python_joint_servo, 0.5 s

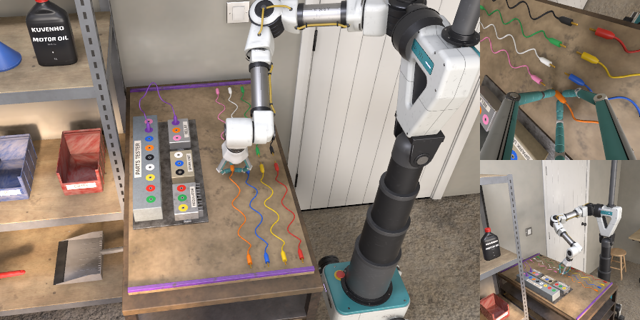R joints 82 27 -119 104 72 -86 -4, 503 -179 26, -1 -42 -91, 3 91 -42, 16, tips 0 -18 199, 11 6 199, -11 6 199. Torso joints 541. Base. Camera 682 1005 1229, -12 -71 -70, -99 15 2
arm.servo_j([1.437, 0.464, -2.068, 1.814, 1.253, -1.506, -0.076])
arm.gripper.move(0.016)
arm.move_thumb(0.000, -0.018, 0.199)
arm.move_index(0.011, 0.006, 0.199)
arm.move_middle(-0.011, 0.006, 0.199)
torso.move(0.541)
base.move(0.000, 0.000, 0.000)

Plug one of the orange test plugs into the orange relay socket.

arm.servo_j([1.434, 0.465, -2.071, 1.812, 1.252, -1.503, -0.077])
arm.gripper.move(0.000)
arm.move_thumb(0.000, -0.006, 0.195)
arm.move_index(-0.005, -0.003, 0.192)
arm.move_middle(0.005, -0.003, 0.192)
